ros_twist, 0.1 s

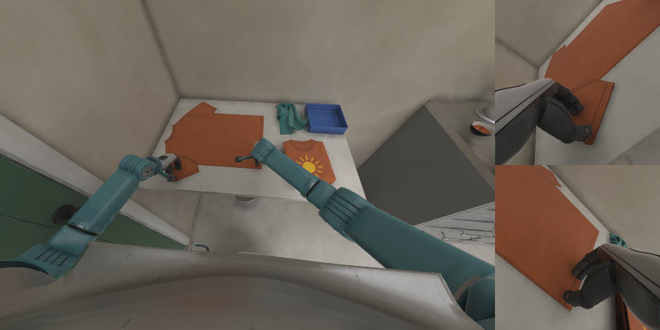R 544 -5 860, 0 0 -100, 100 0 0, 32, tips 15 24 124, 21 70 125, 4 72 125. L 450 343 861, 0 0 -100, -100 0 0, 31, tips 16 -24 124, 21 -70 125, 4 -71 125. Base. Head 5 56. Camera 104 6 1472, 56 4 -83, 8 -100 0

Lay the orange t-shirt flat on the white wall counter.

right_twist: {linear: {x: 0.000, y: 0.000, z: 0.000}, angular: {x: 0.00, y: 0.00, z: 0.00}}
right_gripper: {position: 0.036}
right_thumb: {thumb_x: 0.000, thumb_y: 0.000, thumb_z: 0.000}
right_index: {index_x: 0.000, index_y: 0.000, index_z: 0.000}
right_middle: {middle_x: 0.000, middle_y: 0.000, middle_z: 0.000}
left_twist: {linear: {x: 0.000, y: 0.000, z: 0.000}, angular: {x: 0.00, y: 0.00, z: 0.00}}
left_gripper: {position: 0.036}
left_thumb: {thumb_x: 0.000, thumb_y: 0.000, thumb_z: 0.000}
left_index: {index_x: 0.000, index_y: 0.000, index_z: 0.000}
left_middle: {middle_x: 0.000, middle_y: 0.000, middle_z: 0.000}
cmd_vel: {linear: {x: 0.000, y: 0.000}, angular: {z: 0.00}}
head: {pan: 0.00, tilt: 0.00}
